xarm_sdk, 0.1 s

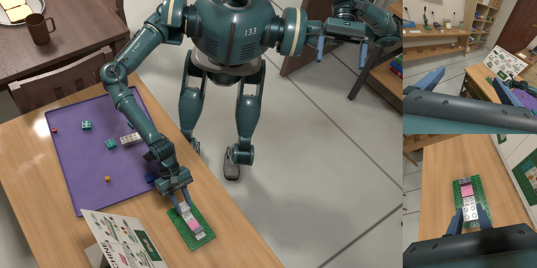R 651 -83 55, 50 42 -76, 64 -77 0, 30. L 327 312 466, 93 -5 -36, -4 -100 2, 110. Base. Camera 1192 -32 1264, -57 -2 -82, -12 99 6
right.set_servo_cartesian([651.5, -82.8, 55.2, -179.7, -40.6, 39.6])
right.set_gripper_position(234)
left.set_servo_cartesian([327.4, 311.9, 465.6, 177.1, -68.8, 0.3])
left.set_gripper_position(850)
base.move(0.0, 0.0, 0.0)

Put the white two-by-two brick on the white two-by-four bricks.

right.set_servo_cartesian([651.7, -83.4, 51.3, -179.6, -40.7, 39.5])
right.set_gripper_position(2)
left.set_servo_cartesian([327.3, 312.0, 465.7, 177.2, -68.8, 0.2])
base.move(-0.1, 0.1, 0.0)
